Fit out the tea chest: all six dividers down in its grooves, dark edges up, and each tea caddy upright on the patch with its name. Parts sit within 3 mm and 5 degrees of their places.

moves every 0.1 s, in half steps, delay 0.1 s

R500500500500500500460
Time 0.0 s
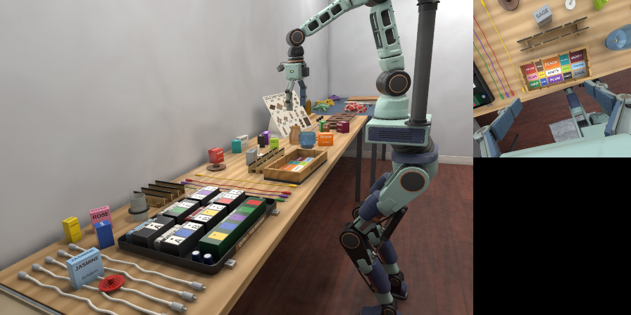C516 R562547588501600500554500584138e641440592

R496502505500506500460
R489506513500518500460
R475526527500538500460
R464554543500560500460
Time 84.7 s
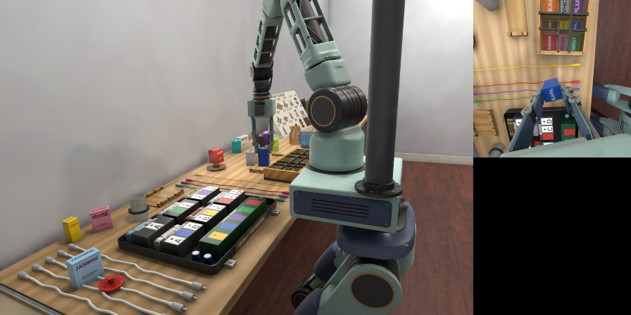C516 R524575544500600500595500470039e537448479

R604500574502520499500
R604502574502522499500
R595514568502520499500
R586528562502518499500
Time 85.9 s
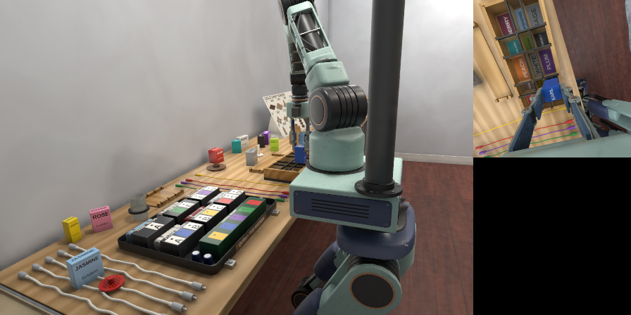C516 R561583570500600500584500446039e546460502

R500536500
R500538500
R500538500
R500538500
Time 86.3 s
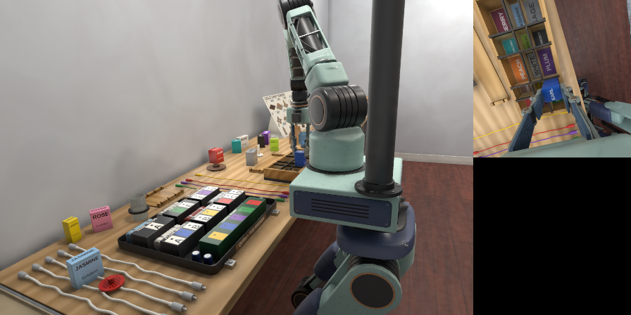C516 R561590570500600500584500446039e546463505

R500528500
R500516500500500500511
R500504500
hold
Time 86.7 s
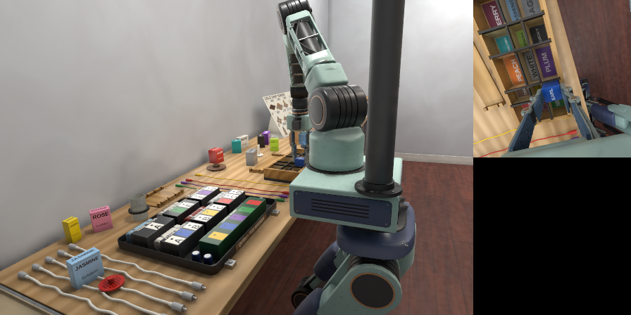C516 R561597570500600500584500446041e546466508

hold
R500498500
R500484500
R500468500
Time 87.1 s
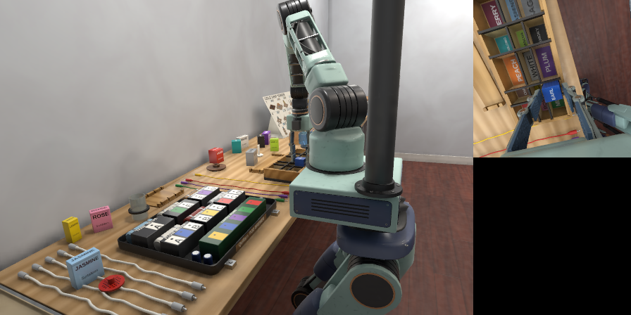C516 R561597570500600500584500446050e546466508

R496452498
R488448494500498500503
R467464482502492499500
R445488468502486499500
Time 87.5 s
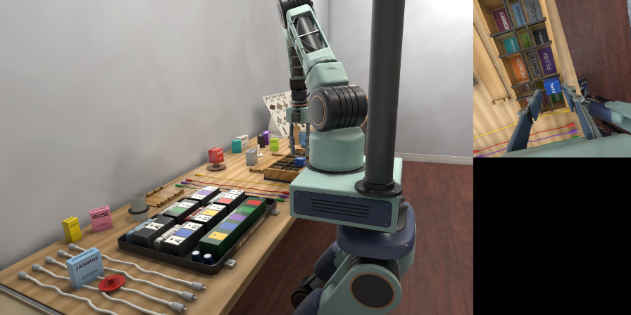C516 R560587569500600500584500446051e545462503

R418500453503480498500
R400500446503474498500
R390498438503472498500
R389500437503472498500
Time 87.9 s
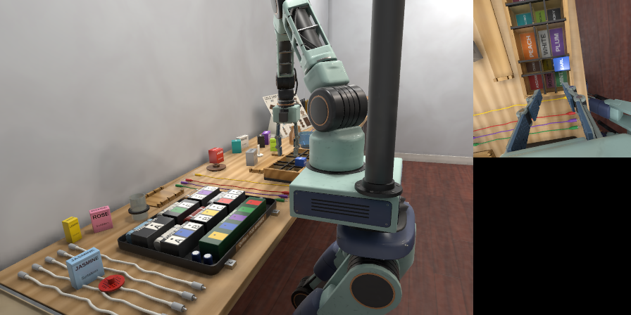C516 R543586560501600503591500459053e539456494

R390500438504472499500
R390500438504472499500
R390500438504472499500
R390500438504472499500
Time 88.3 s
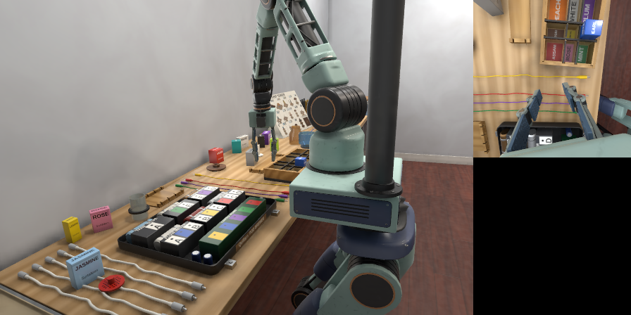C516 R519586547502600507598500480053e531452483

R392500437503474500500
R389500437504474502500
R390500438504472502500
R389500437504472502500
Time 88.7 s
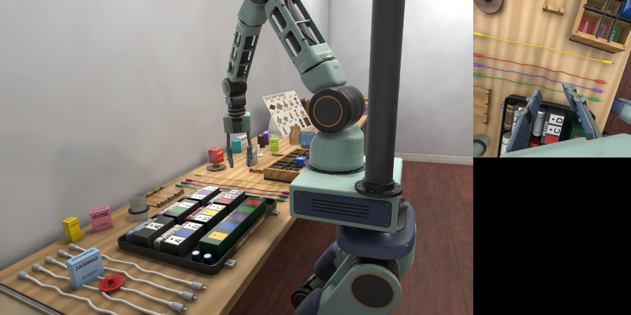C516 R495586533500599510600500500053e523451475

R390500438504472502500
R389500437506470501500
R389500437504472502500
R390500438504472502500
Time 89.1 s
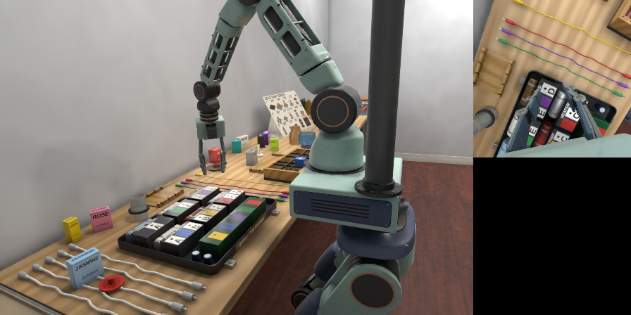C516 R471586520497599514598499522053e515453467

R389500437505472504500
R390500436505472504500
R390500438505472504500
R390500438502472503500
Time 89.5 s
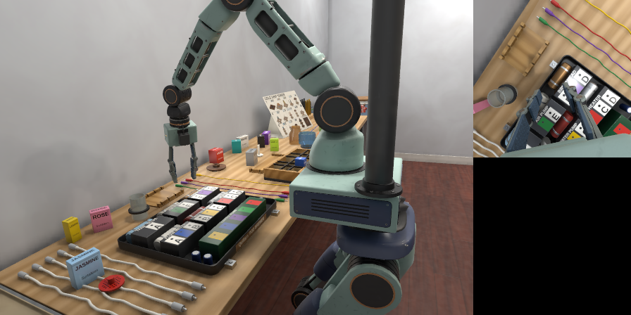C516 R447586506493598517591499542053e506457461

R390500436502472503500
R390500438503472505500
R390500436503472505500
R392500437503472505500
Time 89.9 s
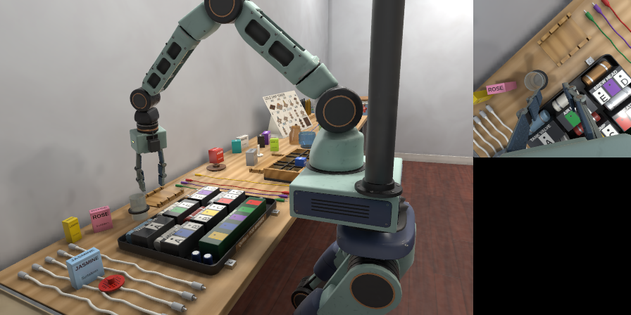C516 R422586493488598517580500560053e496464456

R389500437505472507500
R391500440505472507500
R392500437503472505500
R392500437503472505500
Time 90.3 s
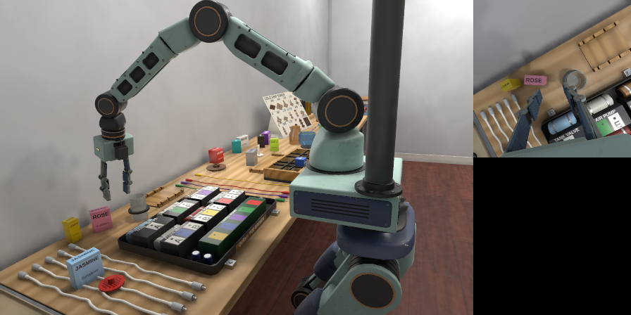C516 R398586480481597517566500575053e486475452

R401500443502474506500
R411500450502478506500
R436506465502484506500
R459510477501490504500
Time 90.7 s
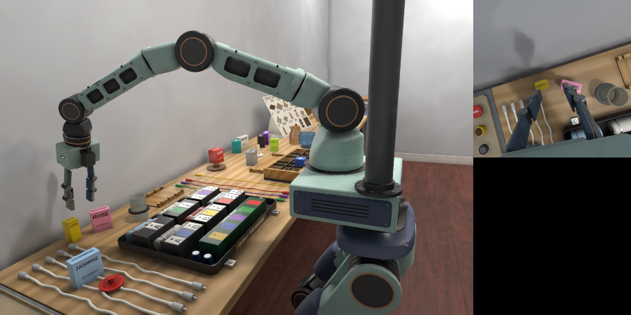C516 R377586467476596514550499587053e476492449

R481506491
R493502497
hold
hold
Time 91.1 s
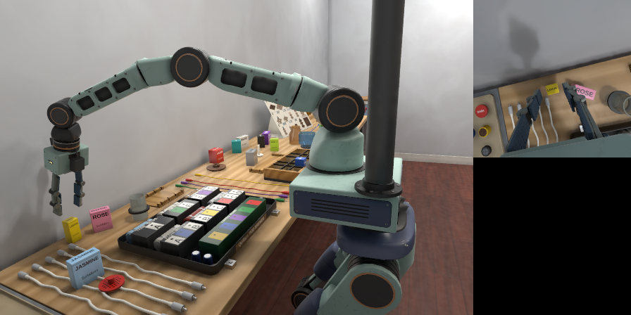C516 R371587464474596514546500589053e474498449

R500514500500496500500
R497530500500494500500
R497544500
R499546498
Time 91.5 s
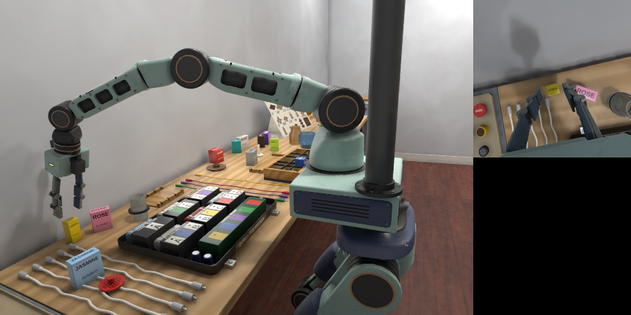C516 R371590464474596513544500590053e473499449

R500538500
R500528500500500500473
R500512500
R500504500
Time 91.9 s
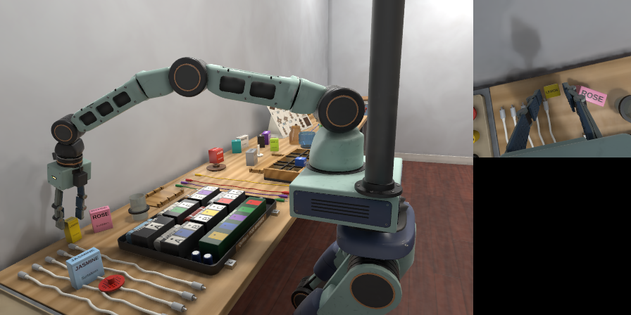C516 R371598464474596513544500590052e472504449

hold
hold
hold
R500498500
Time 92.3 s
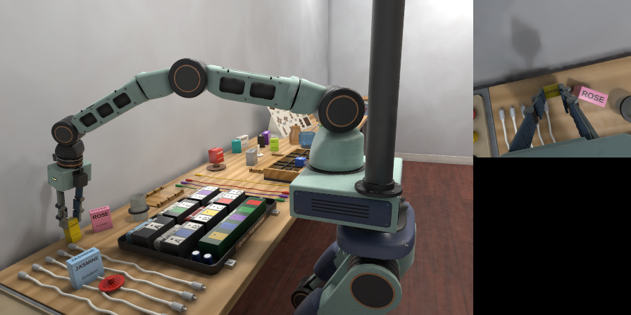C516 R371599464474596513544500590033e472504449

R500484500500500500504
R500464500
R503430500
R504406502
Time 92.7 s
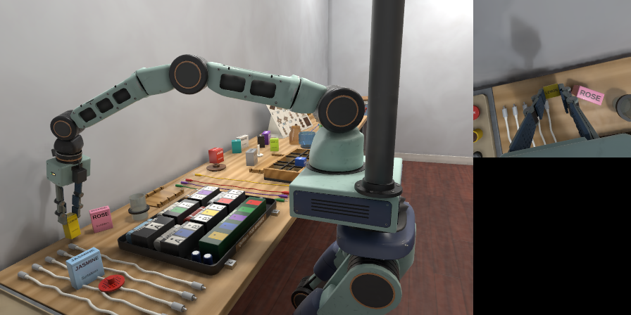C516 R371594464474596513544500590033e473502449

R518400512
R535416522
R562448539
R584478553500502500500
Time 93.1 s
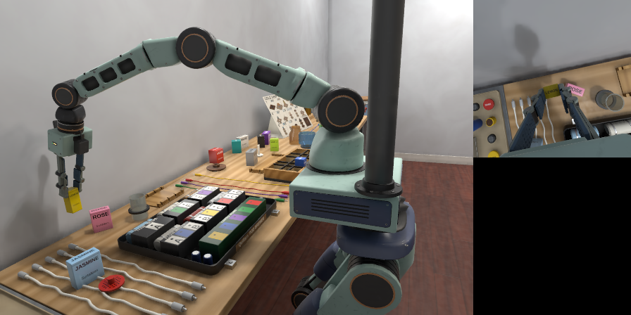C516 R376574467473595513544500590033e478488450

R600496564
R606500567499502498500
R611502566
R611500566500502497500
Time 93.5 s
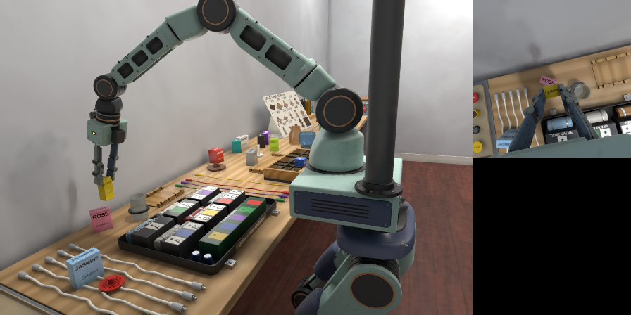C516 R398573481472595513545501589033e492468456

R609500567500504497500
R610502569
R610502569
R609500567500502497500
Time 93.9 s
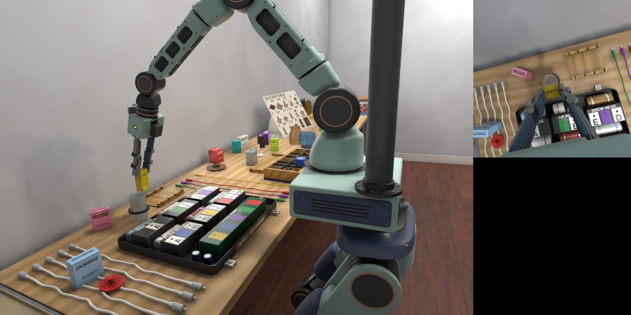C516 R422573495473595513546501589033e507456461

R609500567
R607500568500502497500
R606500567499502498500
R609500567499504498500
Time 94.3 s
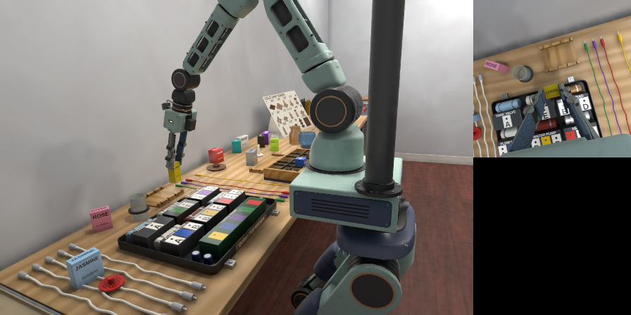C516 R446573510473595514547500588033e521450467

R610500569
R610500569
R609500567502502499500
R609500567
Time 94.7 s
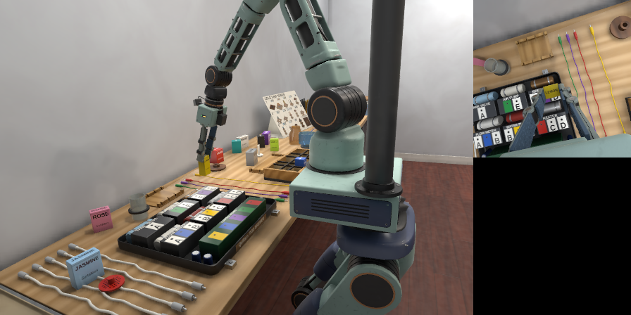C516 R470573524474595514549501587033e534446472

R609500567500502497500
R609500567499502498500
R608500566
R609500567502502499500
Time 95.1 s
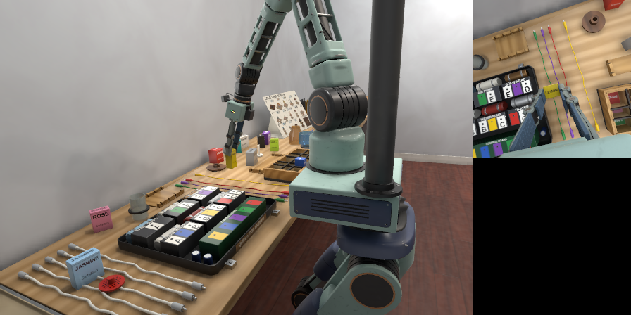C516 R494573539474595514550501587033e545445475

R609500567502504499500
R609502567
R610500569500502497500e545512532
R611502566e544514535
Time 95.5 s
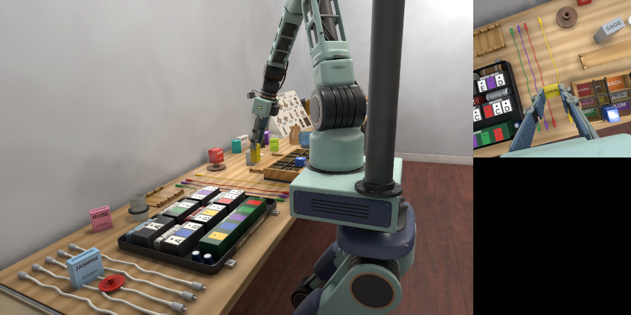C516 R518573553474595515551501586033e554446481

R608500566500502500500
R607500564500504500500
R603500562
R587502553502502499500
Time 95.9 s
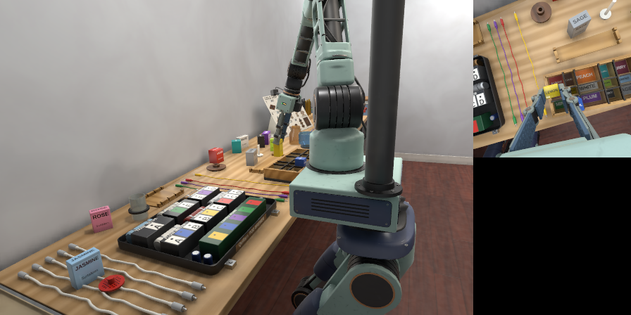C516 R539573566474596515553501585033e564450489

R562512539
R540518525
R518514512
hold
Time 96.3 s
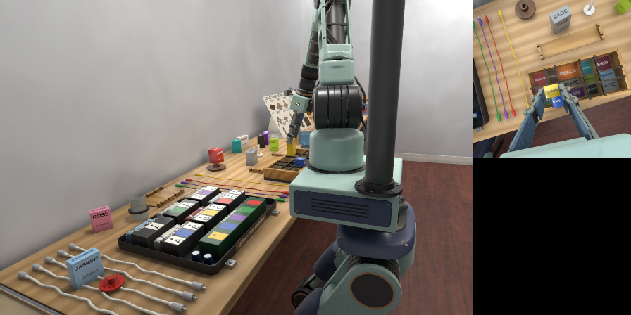C516 R554576575475595515553501585033e570454495

hold
hold
R497518500500502500500
R496536501497502500500
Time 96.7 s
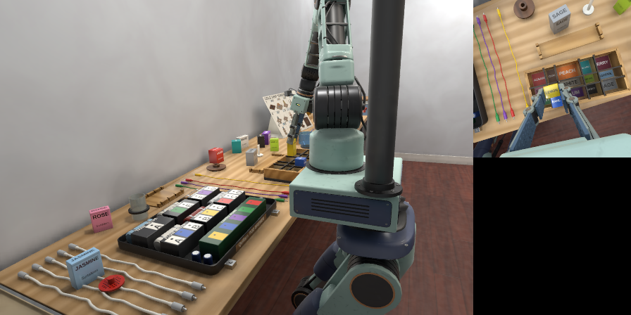C516 R554576575475596516554500584033e570454495

R496548501
R497552500
R500548500
R500540500
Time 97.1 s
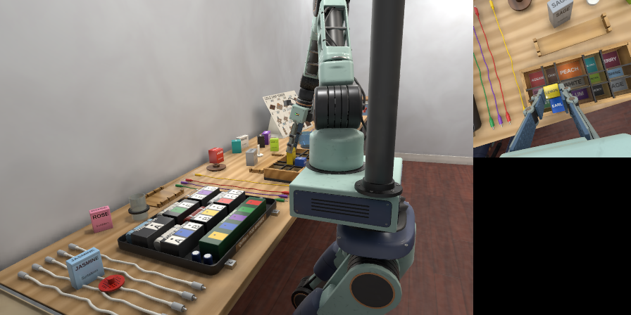C516 R553587575475596514554501584033e571459500

R502538499
R502536499
R500528500
R500516500502502499511
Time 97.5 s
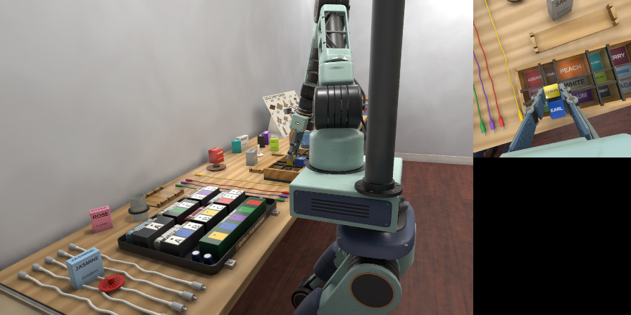C516 R553595575475596515554501584033e572463505

hold
R500502500500500500500
hold
R500498500
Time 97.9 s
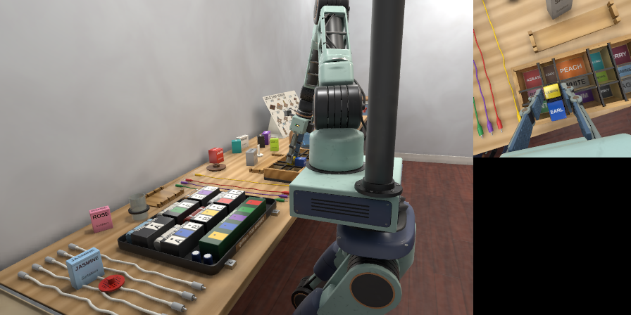C516 R553596575475596515555501584044e572464506

R500484500
R500466500
R498452497
R490450490500500500540
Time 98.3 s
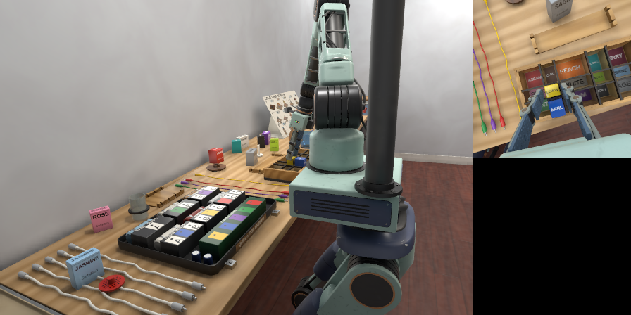C516 R553591575475596515555501584044e572462504

R471468469499500498540
R451490449498500497540
R431500427498502497533
R416500410498502497500
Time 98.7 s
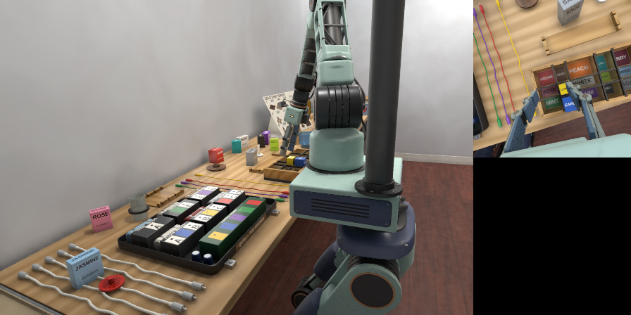C516 R545586567477596515555500584075e567456497

R407498400498502497500
R405500398495502496500
R408500401495500496500
R407500400495500496500
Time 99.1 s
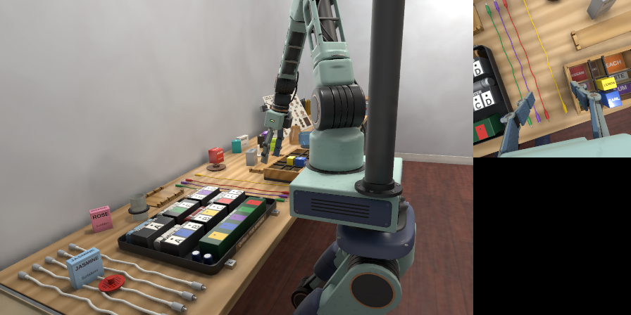C516 R528586548480597514557500582088e556448487

R407500400497502495500
R405500398
R407500400496500498500
R407500400495502496500
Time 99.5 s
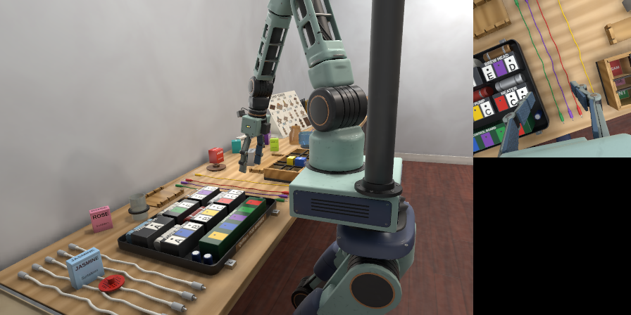C516 R505586523484598512557499582088e544444475

R405500398495502496500
R404500396495502496500
R404500396495502496500
R407502397
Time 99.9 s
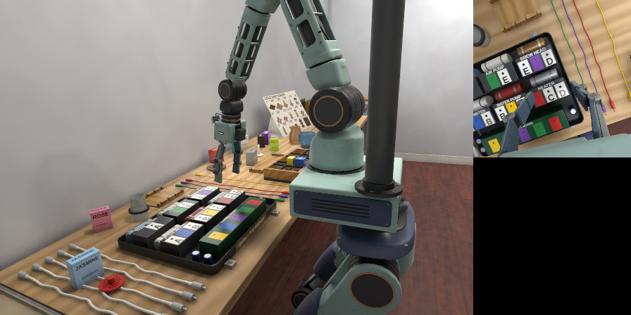C516 R485586501488599510559500581088e533444465

R407500397496500498500
R406500395495502496500
R405500398495502496500
R407500397496502498500
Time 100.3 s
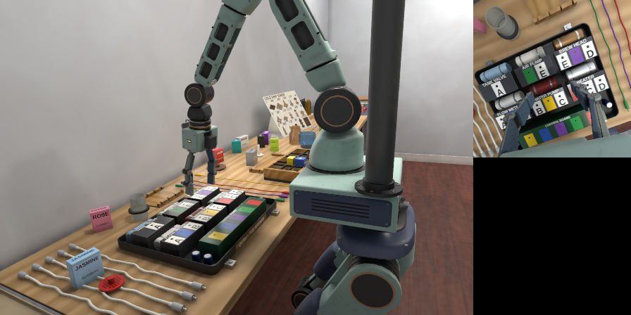C516 R464586479491599508560499580088e522446456

R408500398496502498500
R408500398495500496500
R407502397495500496500
R407500397496502498500
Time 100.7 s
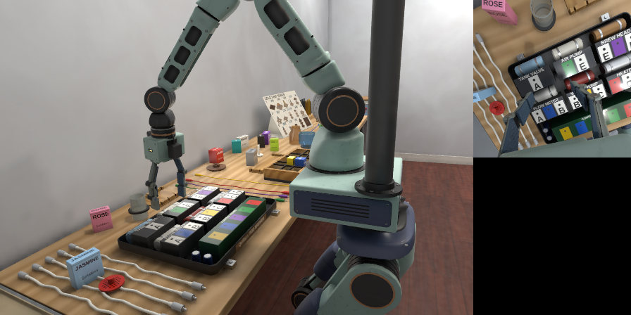C516 R444586458495600505560499580088e510452447

R408500398496502498500
R409500400496500498500
R407500400496502498500
R408500398496502498500
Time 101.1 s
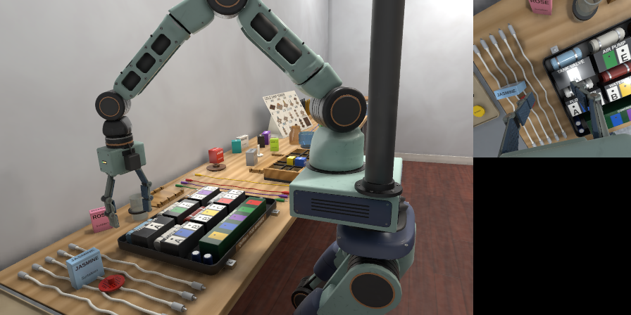C516 R424586436498600503562499579088e497462438

R415502408494502499500
R424500417494500499500
R445500443497500500500
R467500467
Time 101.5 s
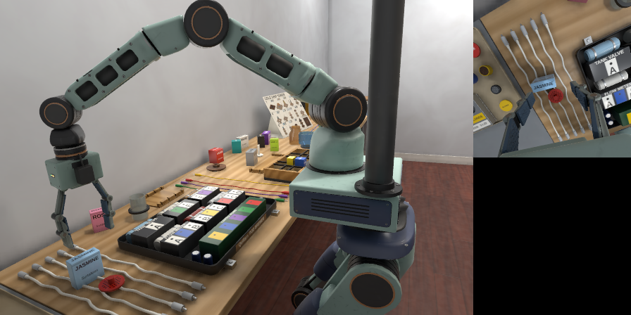C516 R406586416501600501562499578088e485478430

R484500484
hold
hold
hold
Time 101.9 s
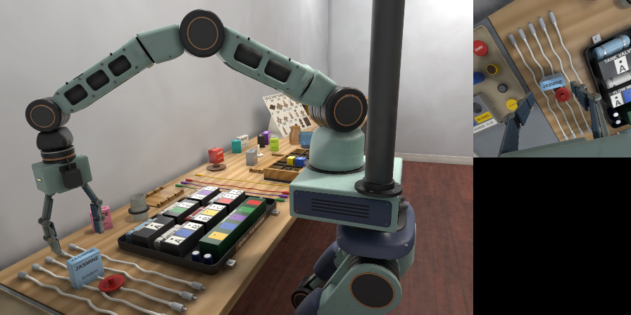C516 R403586413501600500562499578088e483482428

hold
R496514505
R494532509498498501500
R497550507
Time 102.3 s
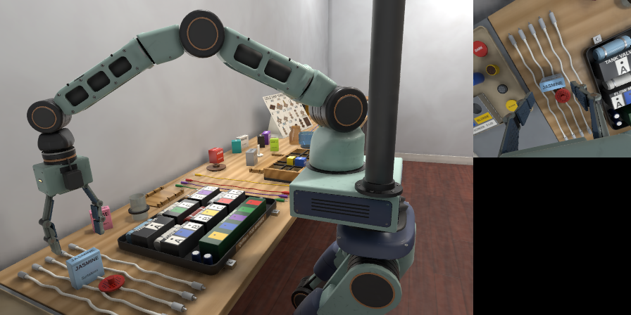C516 R403588414500600500562500578088e482483428

R500556503
R500546500
R500530500500500500474
R502512499
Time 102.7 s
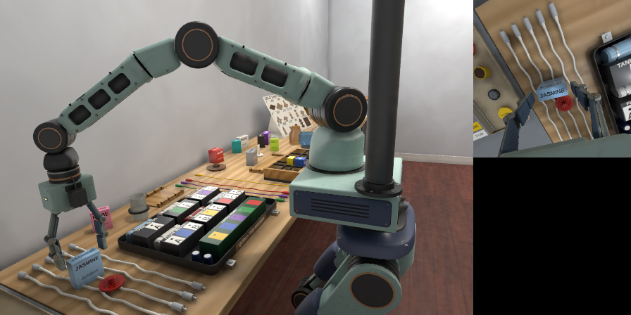C516 R403598415500600500562500579088e480488429

hold
R500500500
hold
hold
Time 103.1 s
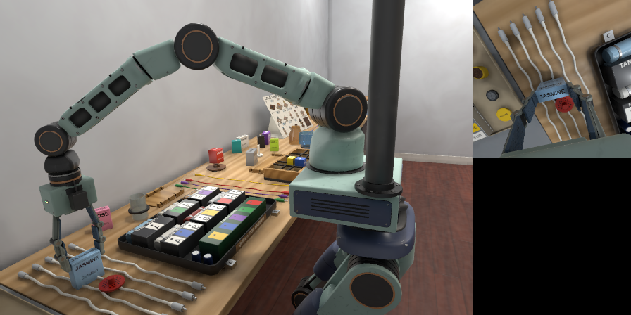C516 R403599415500600500562500579069e479488428

R500498500
R500484500500500500504
R500462500
R500428500
R502402503
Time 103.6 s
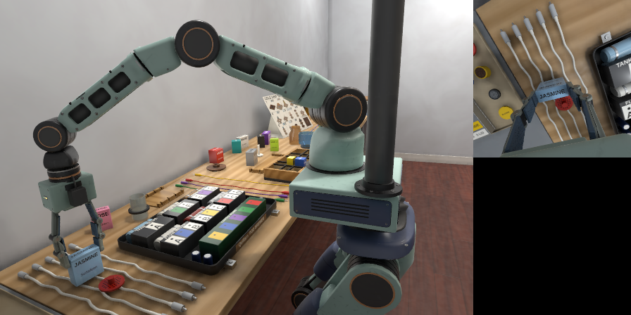C516 R403596415500600500562500579069e480486429

R514406517
R533430536
R554464562
R571486582500498500500
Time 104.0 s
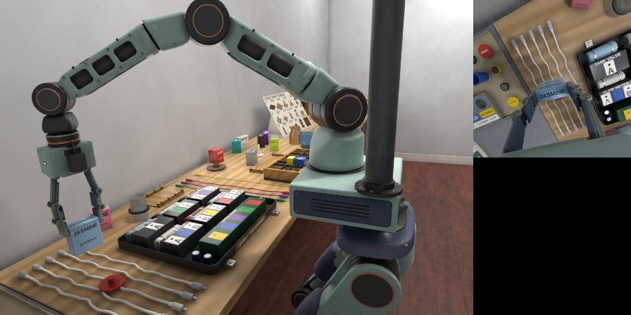C516 R406577418500600500562501579069e487475431

R586498596
R592498602
R592500602
R590500603502498496500
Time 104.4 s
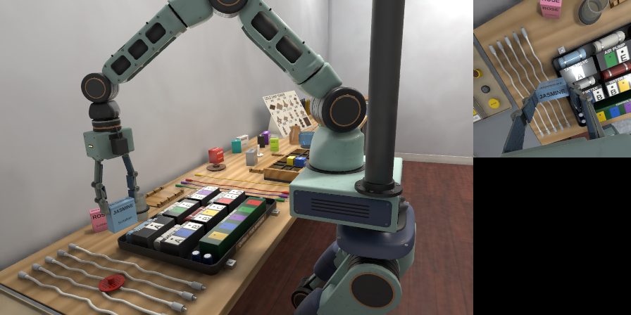C516 R424576438498600499561502579069e500460441

R592500606
R591500604
R594500605502498499500
R592498602
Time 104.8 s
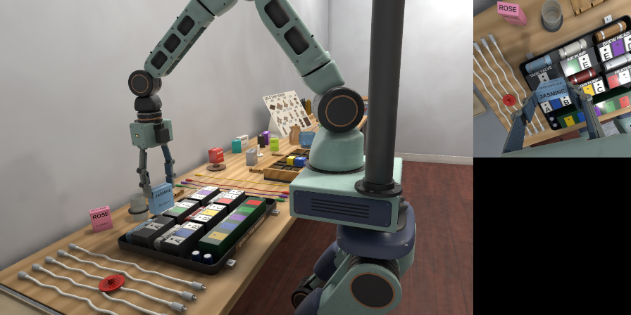C516 R444576461499600500560501580069e512451449

R591500604
R592500606
R591500604500498497500
R593498603
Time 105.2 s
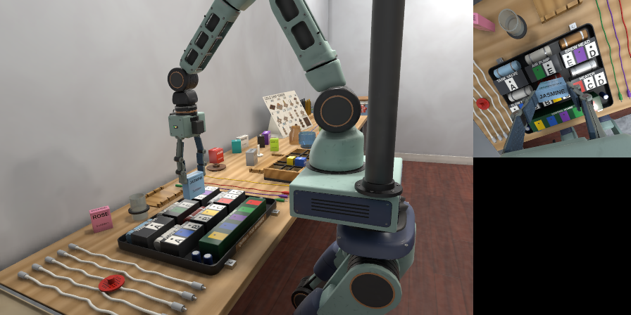C516 R464576483499600500559501581069e523446457

R590500603
R590500603502498499500
R593500603
R593500603
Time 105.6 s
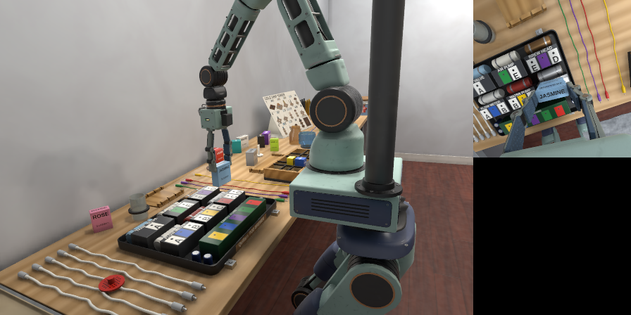C516 R485576505499600499558501582069e531444463

R593500603502498499500
R593500603
R591498604
R592498602
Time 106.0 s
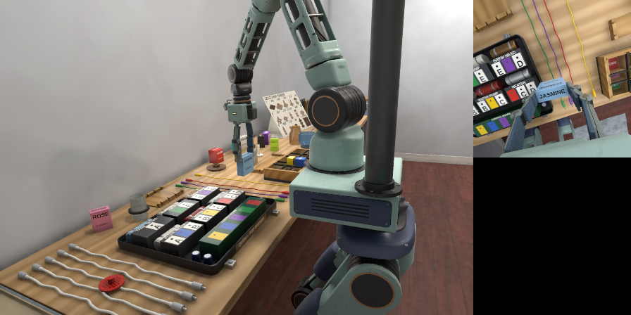C516 R503576525499600499557501582069e536445472

R593500603502498499500
R593500603
R592500602502498499500
R592500602
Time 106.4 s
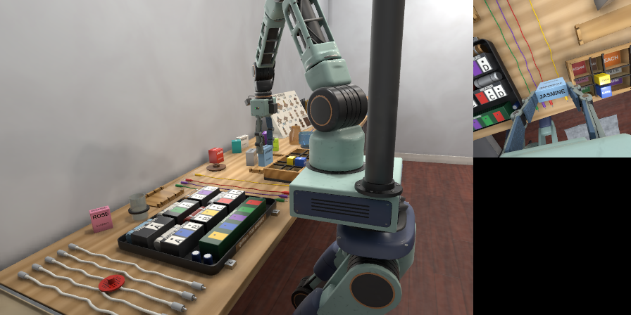C516 R525576550499600499556501583069e540450484

R593500603
R593500603502498499500
R593500603
R590500603
